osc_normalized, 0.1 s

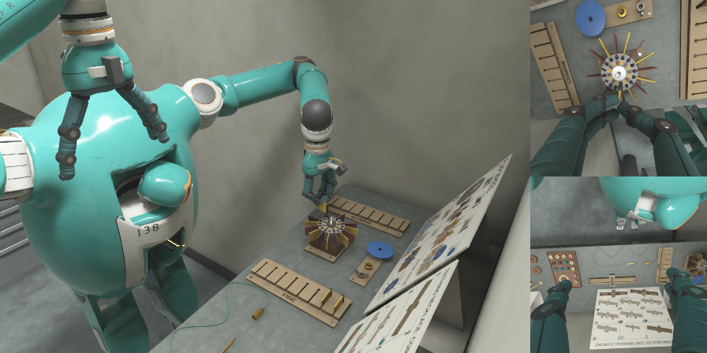R 270 -140 436, 0 1 -100, 0 100 1, 126, tips 0 -75 146, 12 74 147, -12 74 147. L 343 333 133, 3 10 -99, -23 -97 -10, 0, tips 0 7 144, 12 -6 146, -12 -6 146. Base. Camera 742 -399 660, -54 69 -48, 79 61 -2

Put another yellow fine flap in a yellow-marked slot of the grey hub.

[0.000, 0.000, 0.000, 0.000, 0.000, 0.000, -1.00, 0.000, 0.000, 0.000, 0.000, 0.000, 0.000, 0.000, 0.000, 0.000, -0.018, 0.035, -0.052, 0.003, 0.011, -0.077, 1.00, 0.000, 0.000, 0.000, 0.000, 0.000, 0.000, 0.000, 0.000, 0.000, 0.000, 0.000, 0.000]
